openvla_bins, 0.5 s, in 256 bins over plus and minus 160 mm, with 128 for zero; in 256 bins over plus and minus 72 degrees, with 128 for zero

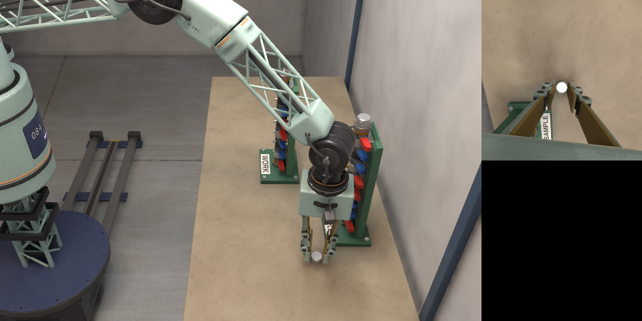R 195 235 1209, 0 78 63, -99 -10 13, 31. Base. Camera 977, -1 -78 -63

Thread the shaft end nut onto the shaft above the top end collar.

106 60 102 128 127 127 30 128 128 128
